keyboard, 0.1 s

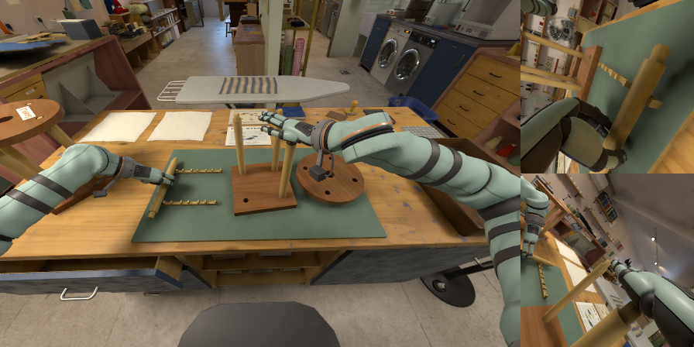R 51 283 343, -31 88 35, -58 -47 66, 25, tips 46 87 62, 23 120 81, 3 129 86. L -328 470 370, -1 92 38, -100 0 -2, 28, tips 13 -19 104, 18 -59 105, 4 -59 105. Camera 510, 0 75 66, 100 0 0

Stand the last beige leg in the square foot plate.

R> r12 s1 x1 L> x8 thumb 0 -1 0 index 0 2 0 middle 0 2 0
